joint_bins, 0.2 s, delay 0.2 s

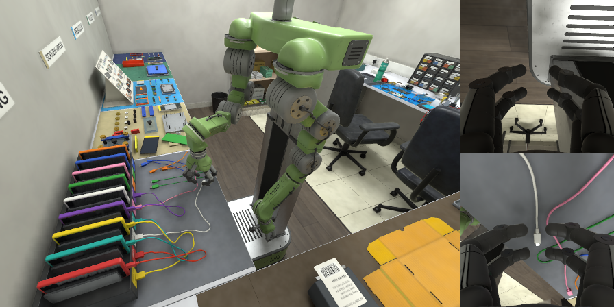R joints -47 -25 87 49 59 -147 141, 341 84 862, -2 -4 -100, 83 -56 0, 21, tips 18 -18 131, 18 18 131, -18 18 131, -18 -18 130. L joints 0 -55 43 48 164 59 -106, 18 198 462, -27 0 -96, 0 -100 0, 30, tips 18 23 147, 18 -23 147, -18 -23 147, -18 23 147. Torso joints 657. Base. Camera 457 675 1495, -29 -72 -63, -94 35 4

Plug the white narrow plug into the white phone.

123 127 114 142 111 139 120 41 128 128 128 128 128 128 128 128 128 128 128 128 128 128 128 128 128 128 128 61 128 128 128 128 128 128 128 128 128 128 128 128 128 128 128 128
